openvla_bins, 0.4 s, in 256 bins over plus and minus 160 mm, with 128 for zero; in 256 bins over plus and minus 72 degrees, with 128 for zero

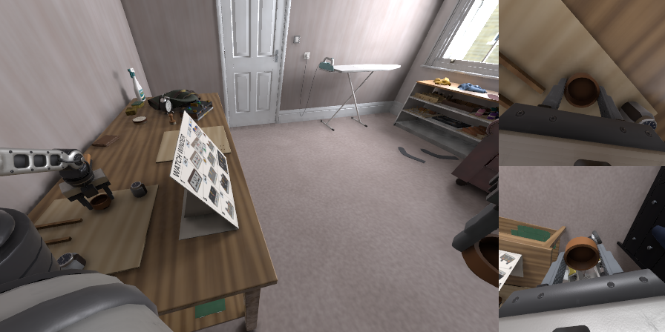R 295 110 204, 0 79 62, 64 47 -60, 57. L -544 128 647, -12 70 70, 71 -44 56, 56. Base. Head 30 38. Camera 1313, 0 -79 -62

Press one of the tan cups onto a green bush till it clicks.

128 128 128 128 128 128 109 134 102 104 128 128 128 108 128 128 128 128 128
